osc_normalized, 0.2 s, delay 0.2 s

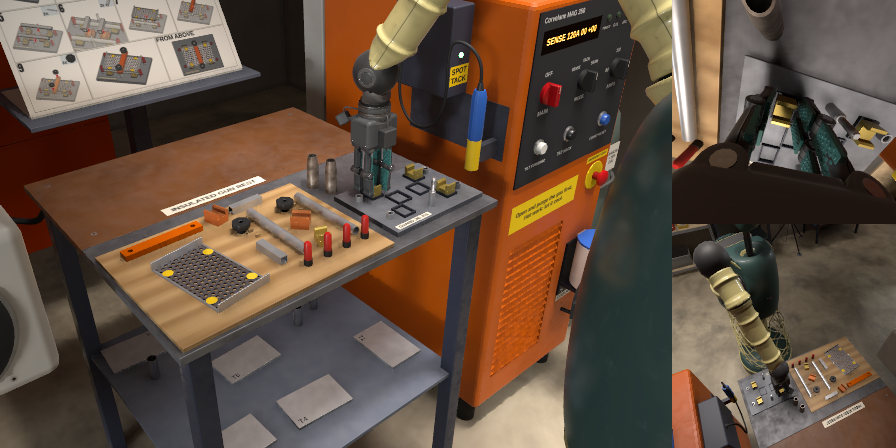R 677 -341 43, 1 0 -100, -31 -95 -1, 34. Camera 124 692 646, 45 -73 -52, -85 -52 -1

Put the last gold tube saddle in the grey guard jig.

[-0.007, 0.135, 0.148, 0.002, 0.001, -0.070, 0.47]
